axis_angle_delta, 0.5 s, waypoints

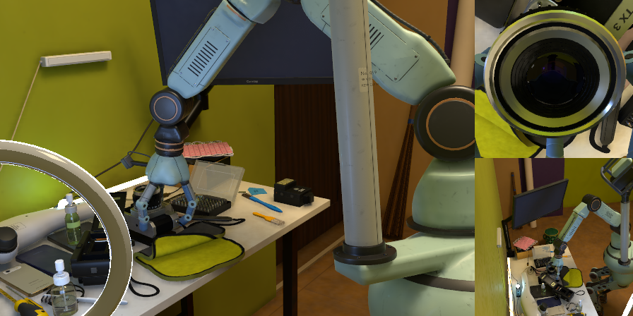R 341 419 44, 9 10 -99, 54 -84 -4, 86, tips 0 -59 146, 49 30 147, -31 20 146. Camera -707 589 466, 92 -30 -27, -32 -95 -3

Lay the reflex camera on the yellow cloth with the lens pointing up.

position: -1.8 -4.3 5.0; rotation: 0.77 -0.48 0.42 0.7; gripper: 7.2; thumb: 0.0 3.6 -0.6; index: -4.2 -2.7 -1.2; middle: 3.6 -2.4 -2.1
